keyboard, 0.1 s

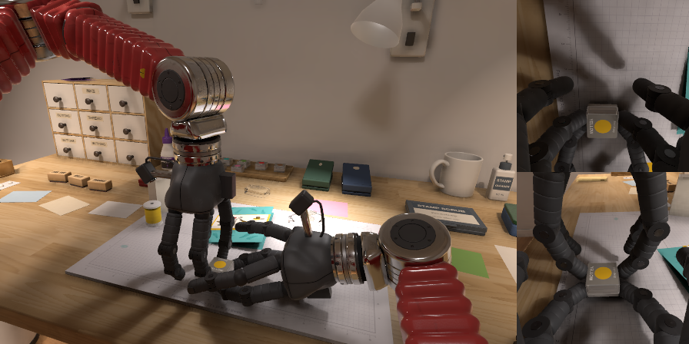R -39 266 370, -92 27 29, 30 0 95, 126, tips 18 -74 147, 18 74 147, -18 21 150, -18 -22 150. L -74 267 381, 0 100 0, 31 0 95, 52, tips 18 34 146, 18 -34 146, -18 -21 150, -18 22 150. Camera 305, 1 33 94, 100 -2 0

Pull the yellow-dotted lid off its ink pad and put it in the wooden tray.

L> d1 r3
